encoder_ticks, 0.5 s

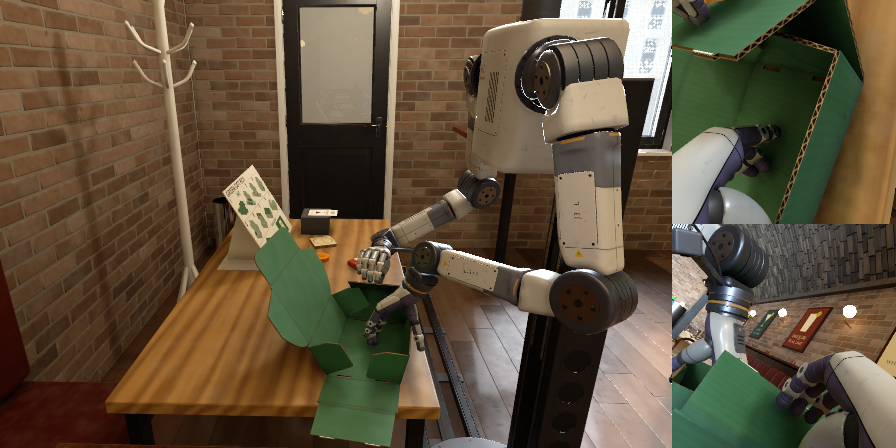R joints -11 20 -13 77 120 -71 -120, 337 -86 894, 21 78 -59, 13 57 81, 51, tips 15 13 125, 21 80 126, 4 80 125, -13 80 122, -28 82 109. L joints -8 20 -51 106 -13 -67 14, 295 73 827, -3 35 -94, -78 58 24, 96, tips 16 11 123, 32 -125 114, 3 -103 124, -12 -106 122, -29 -104 102. Torso joints 907. Base. Camera 416 941 1413, 2 -94 -33, -100 -2 0
1921,2273,1900,2925,3417,1246,679,51,15,13,125,21,80,126,4,80,125,-13,80,122,-28,82,109,1957,2276,1473,3253,1897,1289,2206,96,16,11,123,32,-125,114,3,-103,124,-12,-106,122,-29,-104,102,907,0,0,2048

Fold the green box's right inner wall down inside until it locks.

1925,2273,1898,2924,3416,1248,682,51,15,14,124,21,80,125,3,80,125,-13,80,122,-27,82,109,1972,2267,1475,3218,1926,1263,2189,96,15,12,123,25,-103,125,5,-111,126,-12,-107,122,-28,-105,102,906,0,0,2048
